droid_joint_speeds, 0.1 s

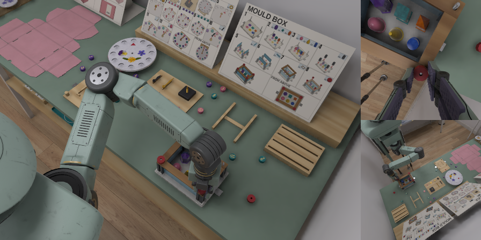R joints -24 105 78 128 71 90 -121, 493 -245 100, 0 0 -100, 27 -96 0, 25. Torso joints 618. Base. Camera 133 -368 987, 51 28 -81, 48 -88 0

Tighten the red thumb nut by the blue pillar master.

[0.05, -0.21, -0.09, 0.01, 0.11, 0.21, 1.91, 1.00, 0.000, 0.000, 0.000, 0.00]
